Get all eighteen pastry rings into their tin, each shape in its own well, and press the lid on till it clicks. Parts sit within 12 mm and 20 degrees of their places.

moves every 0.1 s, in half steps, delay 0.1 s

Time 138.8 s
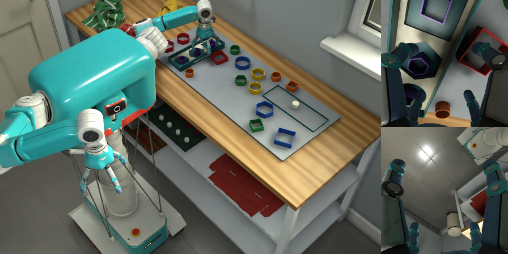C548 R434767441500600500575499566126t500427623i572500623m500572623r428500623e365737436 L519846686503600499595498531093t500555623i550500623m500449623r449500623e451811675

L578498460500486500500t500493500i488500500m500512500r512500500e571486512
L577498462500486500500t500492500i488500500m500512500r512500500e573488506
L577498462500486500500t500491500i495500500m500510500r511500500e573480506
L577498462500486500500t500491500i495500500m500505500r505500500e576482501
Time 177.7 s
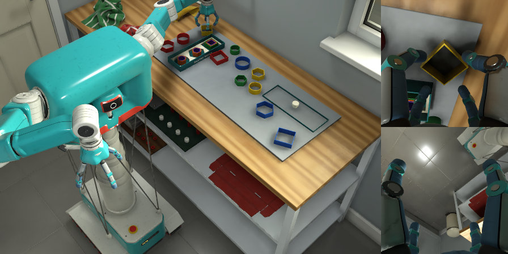C548 R430767445500600500575499566126t500427623i572500623m500572623r428500623e361737440 L518849739500600500493500600068t500541623i541500623m500459623r460500623e470792686

L500526497
L500528497
L500522500t500496500i496500500m500504500r504500500
L500512500t500495500i495500500m500505500r505500500
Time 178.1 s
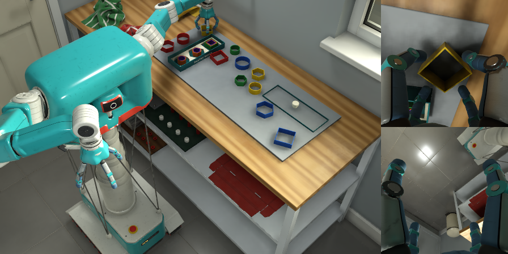C548 R430767445500600500575499566126t500427623i572500623m500572623r428500623e361737440 L518854739500600500493500600067t500540623i541500623m500459623r460500623e470795685

L500504500t500495500i495500500r505500500
L499500502t500495500i495500500m500505500r505500500
L499500502t500498500i498500500m500502500r503500500
Lt500494498i492500498m500508498r508500498
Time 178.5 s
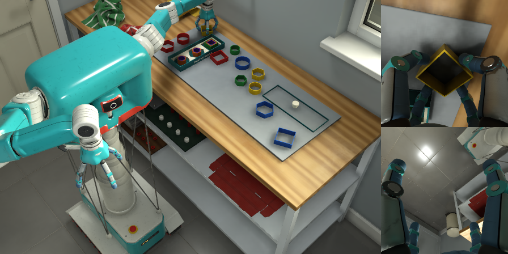C548 R430767445500600500575499566126t500427623i572500623m500572623r428500623e361737440 L518855739500600500493500600057t500535623i536500623m500464623r465500623e471795685

Lt500498500i498500500m500502500r503500500
L500494500t500495499i493500499m500507499r507500498
L500474500t500491498i488500497m500512497r512500497e494498501
L501454498t500490497i486500496m500514496r514500496
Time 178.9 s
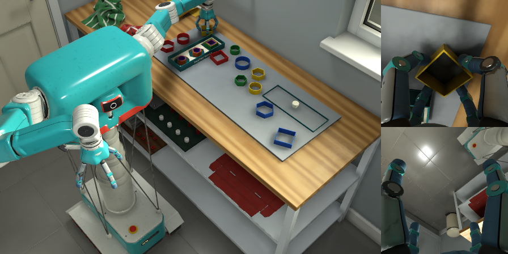C548 R430767445500600500575500566126t500427623i572500623m500572623r428500623e361737440 L518853739500600500493500600054t500533623i534500623m500466623r467500623e470795685

L499450492500496500500i487500497m500512497
L501456481500490500500t500492498i489500497m500511497r512500497
L504468461500480500500t500493498i490500498m500510498r511500497
L508476441500472500500m500509498r510500497
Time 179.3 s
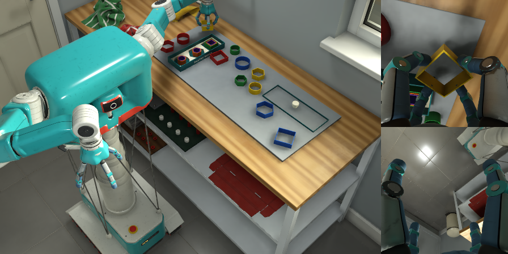C548 R430767445500600500575500566126t500427623i572500623m500572623r428500623e361737440 L519844734500600500485500599053t500533623i534500623m500466623r467500623e465793686

L509484430500468500500t500494498i491500498
L509492425500468500500r509500498e470530493
L510498428498468499500e481534492
L509500433498468499500t500492498i489500497m500511497r511500497
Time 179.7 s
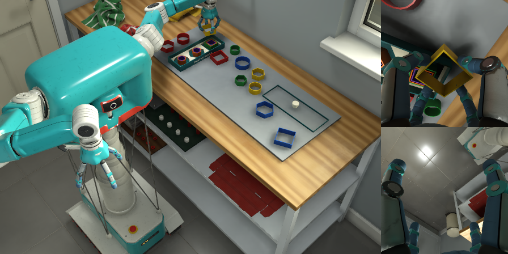C548 R430767445500600500575500566126t500427623i572500623m500572623r428500623e361737440 L521842719500600501462499593054t500533623i534500623m500466623r467500623e458798685

L508504441499468502500i488500497m500512497r512500497
L507506453499468502500t500491498r513500497
L505508469498470499500
L502508484498474499500t500492498r512500497
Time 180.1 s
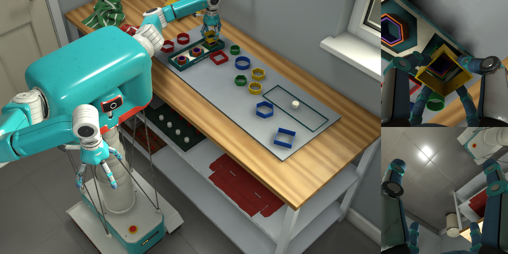C548 R430767445500600500575500566126t500427623i572500623m500572623r428500623e361737440 L523844709500600500442500581053t500533623i534500623m500466623r467500623e456803683

L500504493500484500500
Lt500493498i490500497m500510497r511500497
Li490500498m500510498r510500498
Lm500509498
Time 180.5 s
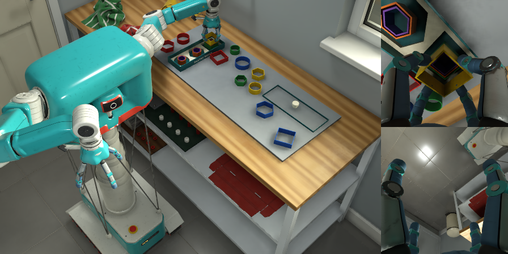C548 R430767445500600500575500566126t500427623i572500623m500572623r428500623e361737440 L523845708500600500436500577053t500533623i534500623m500466623r467500623e456804683

hold
L500504503500500497500
L500508503498500496500t500494499i491500498
L499512502498500496500
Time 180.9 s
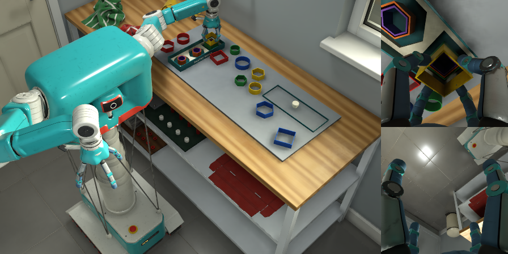C548 R430767445500600500575499566126t500427623i572500623m500572623r428500623e361737440 L523846708501600500436501577054t500533623i534500623m500466623r467500623e456805683

L500514500r509500498
L500514500m500508498
L500514500t500495498i492500498
L498516499t500495499i493500499m500507499r508500498
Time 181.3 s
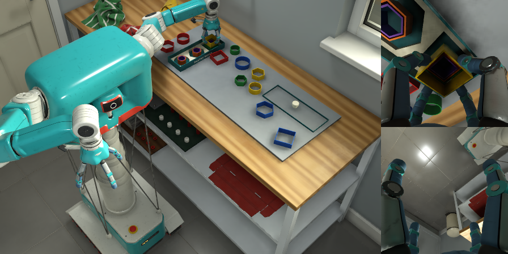C548 R430767445500600500575499566126t500427623i572500623m500572623r428500623e361737440 L523849708502600500436502577054t500533623i534500623m500466623r467500623e455807682

L498516499t500496499i495500499m500505499r505500499
Lt500499500i498500500m500502500r502500500
L499502502t500501500i501500500m500499500r499500500
Lt500502500i502500500m500498500r498500500
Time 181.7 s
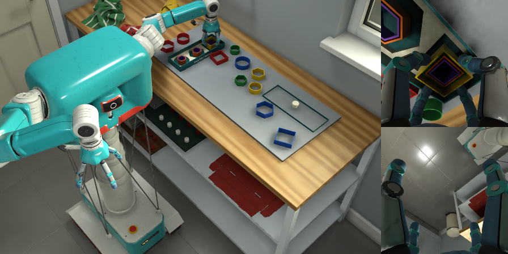C548 R430767445500600500575499566126t500427623i572500623m500572623r428500623e361737440 L523852708502600500436502577056t500534623i535500623m500465623r466500624e455808681

Lt500503500i503500500m500497500r497500500
Lt500503500i503500500m500497500r497500500
Lt500503500m500498500r497500500
hold
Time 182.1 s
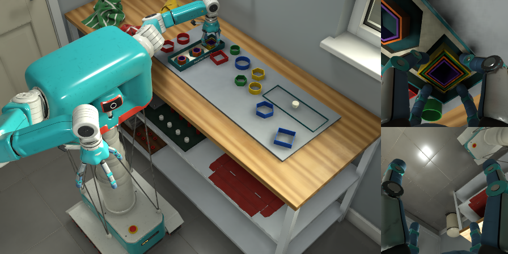C548 R430767445500600500575499566126t500427623i572500623m500572623r428500623e361737440 L523852708502600500436502577062t500537623i538500623m500462623r463500623e455808681

hold
L500498500
hold
hold
L500484500
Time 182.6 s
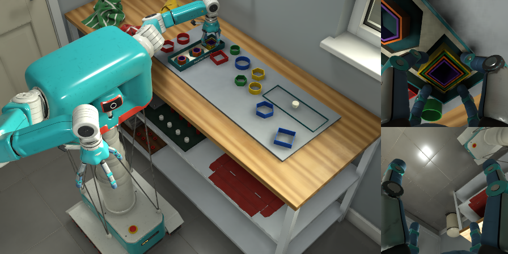C548 R430767445500600500575499566126t500427623i572500623m500572623r428500623e361737440 L523852708502600500436502577063t500538623i538500623m500462623r462500623e455808681

L504470498500502500500t500499500i499500500m500501500r502500500
L527468490502514501500r501500500
L555476478502528501500e552488503
L581488470500534503500e577492496
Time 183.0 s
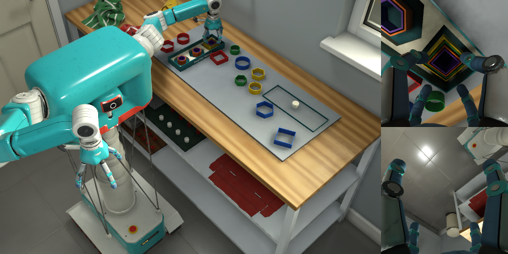C548 R430767445500600500575499566126t500427623i572500623m500572623r428500623e361737440 L529846706502600500444501583062t500538623i538500623m500463623r463500623e460805682

L595496465500534503500
L593500464500534500500
L582502468500534500500
L558510478502530501500
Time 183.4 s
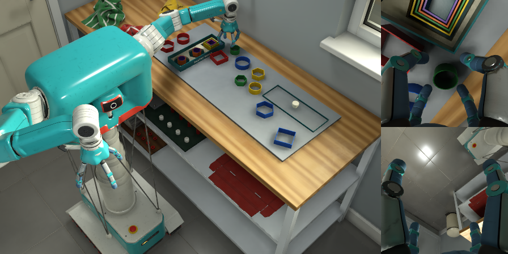C548 R430768445500600500575499566126t500427623i572500623m500572623r428500623e361737440 L546846700501600500464501593061t500538623i538500623m500463623r463500623e475803681

L534514487502526501500
L514508495500516500500
hold
hold
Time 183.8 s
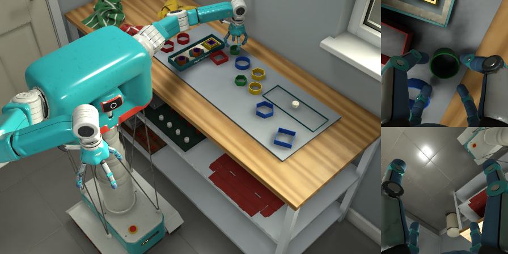C548 R430767445500600500575499566126t500427623i572500623m500572623r428500623e361737440 L553848697500600500480500598061t500538623i538500623m500463623r463500623e483801679

hold
L499514502
L499528502
L497528500
L500520500t500496500i496500500m500504500r505500500
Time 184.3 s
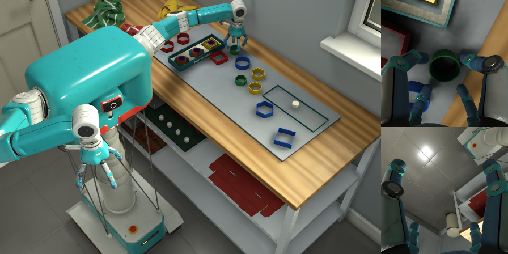C548 R430767445500600500575500566126t500427623i572500623m500572623r428500623e361737440 L553852697500600500480500598061t500538623i538500623m500463623r463500623e483803678

L500512500t500495500i495500500m500505500r506500500
L500506500t500495500i495500500m500505500
Lt500495500i495500500m500505500r505500500
Lt500498499i497500499m500503499r504500499
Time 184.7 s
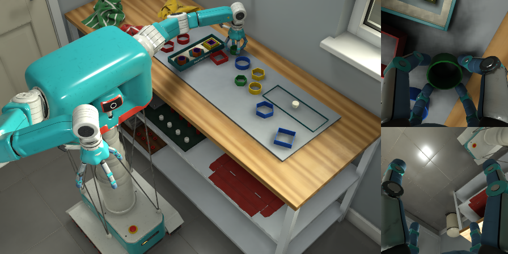C548 R430767445500600500575500566126t500427623i572500623m500572623r428500623e361737440 L553855697500600500479500598052t500533623i533500623m500467623r468500623e483804678

Lt500494498i492500498m500508498r509500497
Lt500491497i487500496m500513496r513500495
L499494502t500491498i486500496r514500496
L499474502
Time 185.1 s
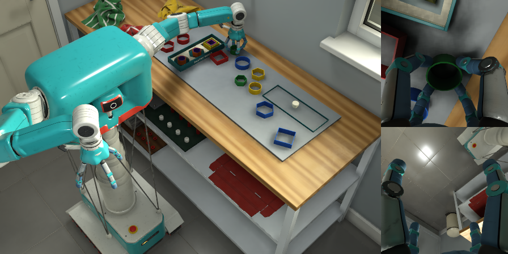C548 R430767445500600500575500566126t500427623i572500623m500572623r428500623e361737440 L553855697500600500479500598046t500530622i531500623m500470622r471500622e483804678

L496452499
L482446494500502500500m500512496
L463452490500504500500t500492497e465496514
L437466484499506502500
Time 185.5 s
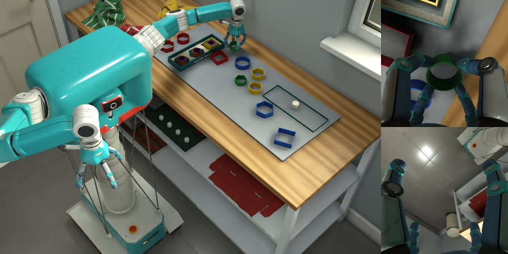C548 R430767445500600500575500566126t500427623i572500623m500572623r428500623e361737440 L550846696500600501480499598046t500530623i530500623m500470622r471500623e479801681

L415478478499510502500
L403488474500512500500
L401494473500510500500
L404498473497510500500
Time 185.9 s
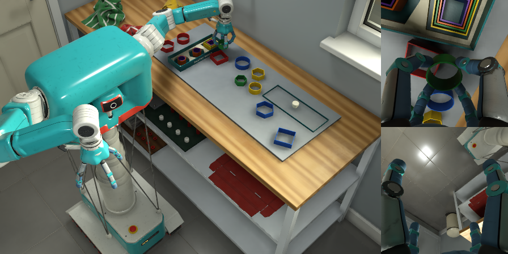C548 R430767445500600500575500566126t500427623i572500623m500572623r428500623e361737440 L535842692500600501486499599046t500530623i530500623m500470622r471500623e464803683

L406498474497512500500e407514492
L403498474499512502500
L403498474499510502500
L403498474500510500500
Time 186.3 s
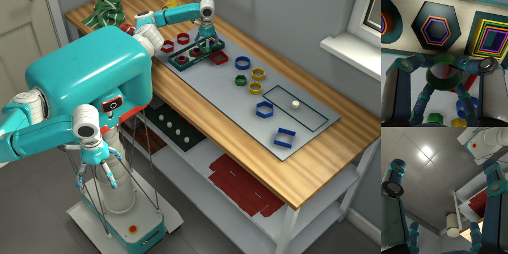C548 R430767445500600500575500566126t500427623i572500623m500572623r428500623e361737440 L511842685500600500495500600046t500530623i530500623m500470622r471500623e438805680

L406498474500512500500
L414500475499512502500
L428502480497510500500
L448506487497510500500
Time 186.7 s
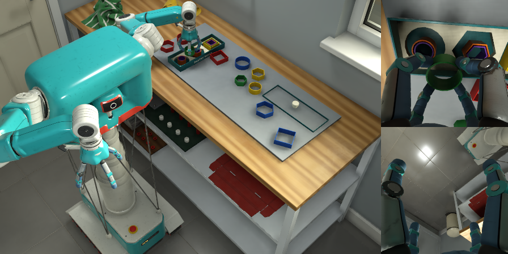C548 R430767445500600500575500566126t500427623i572500623m500572623r428500623e361737440 L494842680500600501503499600046t500530623i530500623m500470622r471500623e423804675

L469510492500508500500
L485506497500506500500
hold
L500498500
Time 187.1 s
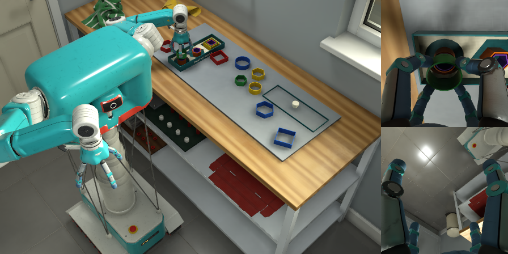C548 R430767445500600500575500566126t500427623i572500623m500572623r428500623e361737440 L486844678500600500509500600046t500530623i530500623m500470622r471500623e415803670

hold
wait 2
L500506503
L500514503503500500500
L500516500m501512497
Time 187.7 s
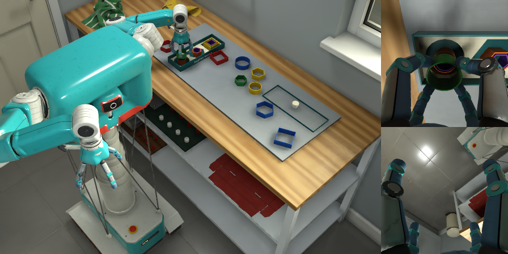C548 R430767445500600500575499566126t500427623i572500623m500572623r428500623e361737440 L486845678500600500509500600046t500530623i530500623m500470622r471500623e415804670

L500516500m501512497
L500522500m501512497e498520489
L499530502m501512496
L500528500m501512496
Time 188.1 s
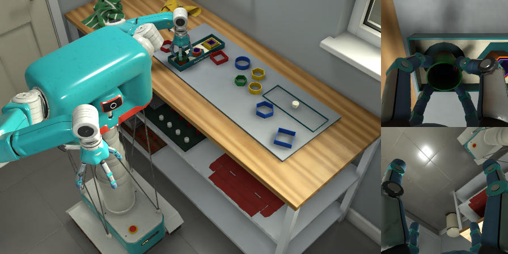C548 R430767445500600500575499566126t500427623i572500623m500572623r428500623e361737440 L486850678500600501509499600046t500530622i530500623m500470623r471500623e415808668

L500520500t500494498i490500497m501509497r509500497
L500512500t500498499i496500499m500503499r503500499
Lt500501500i501500500m500499500r499500500
Lt500502500i502500500m500498500r498500500
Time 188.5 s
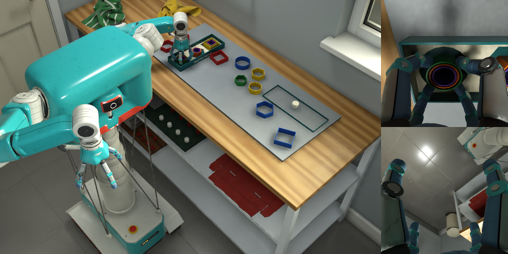C548 R430767445500600500575499566126t500427623i572500623m500572623r428500623e361737440 L486854678500600501509499600047t500530622i531500623m500470623r470500623e415809667

L499498502t500503500i503500500m500497500r497500500
Lt500503500i503500500m500497500r497500500
Lm500497500r496500500
L500494500
L500476500t500501500i501500500m500498500
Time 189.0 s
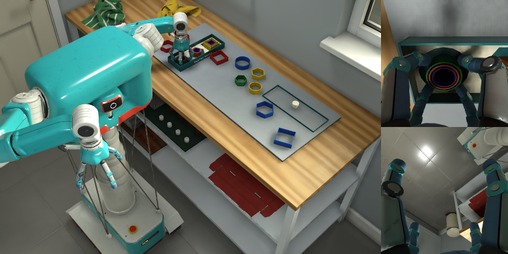C548 R430767445500600500575499566126t500427623i572500623m500572623r428500623e361737440 L486854678500600501509499600055t500534623i535500623m500466623r466500623e415809667

L504456498t500504500i503500500m500496500r496500500
L525456486500496500500
L550470472500492500500
L575484458498492499500
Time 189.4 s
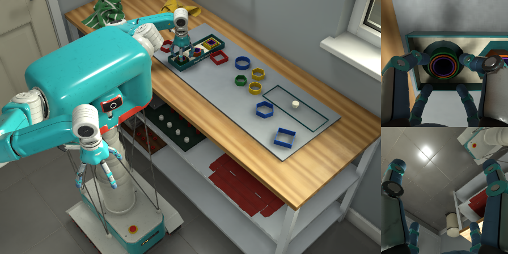C548 R430767445500600500575499566126t500427623i572500623m500572623r428500623e361737440 L488848677500600501508499600060t500537623i536500623m500463623r463500623e417807670

L590492451500492500500
L595496447500490500500
L595498447500490500500e611502528
L595498447500492500500e611476531
